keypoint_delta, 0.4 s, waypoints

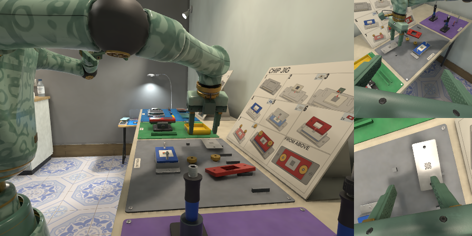R 83 156 654, -4 94 34, 100 1 8, 63. L -230 -60 771, 68 50 -53, -69 21 -69, 110. Camera 220, 0 18 98, 100 -2 0

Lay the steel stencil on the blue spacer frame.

R533524535503502501503500498 L500500500500500500500500500
